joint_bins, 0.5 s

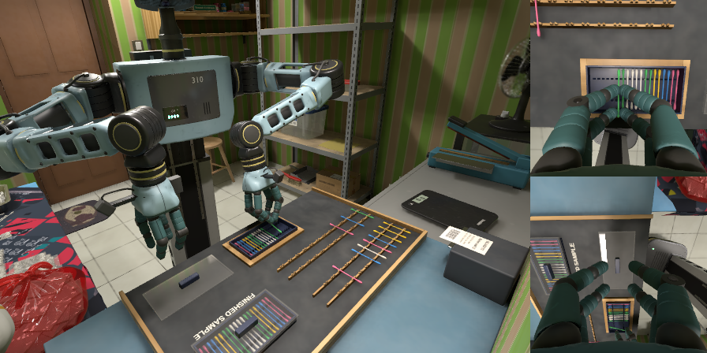R joints 75 45 -71 99 -100 100 40, 490 -192 145, 0 0 -100, -98 -21 0, 26, tips 19 -21 131, 19 21 131, -19 21 131, -19 -21 131. L joints 93 30 -110 118 -114 76 16, 420 78 65, 28 7 -96, 22 -98 -1, 0, tips 19 8 130, 19 -6 131, -19 -9 131, -19 8 130. Torso joints 711. Base. Camera 986 -249 492, -78 45 -43, 51 86 -4

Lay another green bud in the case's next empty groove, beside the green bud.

128 128 128 128 128 128 128 60 128 128 128 128 128 128 128 128 128 128 128 128 122 126 123 124 120 123 130 1 128 128 128 128 128 128 128 128 128 128 128 128 128 128 128 128
